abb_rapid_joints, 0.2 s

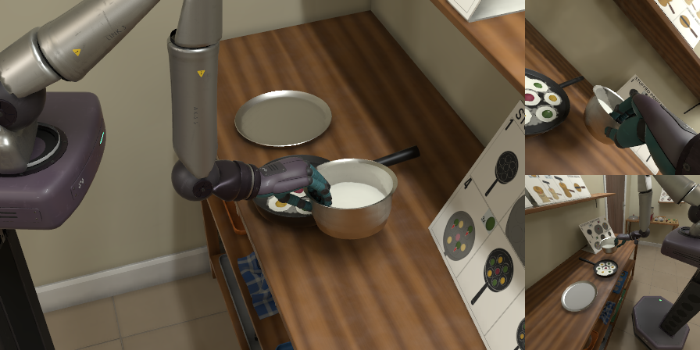R joints -10 59 -7 127 -22 -72 -4, 497 114 138, 45 14 -88, 74 49 46, 0, tips 16 40 124, 22 53 125, 4 53 124, -12 57 121, -27 67 109. Torso joints 821. Camera 619 -1037 1120, -14 77 -62, 99 12 -7
MoveAbsJ [-10.3,58.9,-6.7,126.9,-21.7,-72.2,-3.7], vmax, fine, tool0;
g_MoveTo 0.0;
Set_thumb [15.9,40.2,123.7];
Set_index [22.3,52.9,125.0];
Set_middle [4.3,53.0,124.4];
Set_ring [-11.9,57.1,120.8];
Set_little [-26.6,67.5,109.2];
Set_torso [820.6];

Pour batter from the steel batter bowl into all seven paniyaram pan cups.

MoveAbsJ [-5.7,60.3,-7.2,124.4,-20.6,-72.0,0.3], vmax, fine, tool0;
g_MoveTo 0.1;
Set_thumb [15.5,70.9,107.6];
Set_index [19.4,34.8,116.1];
Set_middle [4.7,46.1,121.2];
Set_ring [-11.6,53.3,119.0];
Set_little [-27.6,64.3,108.8];
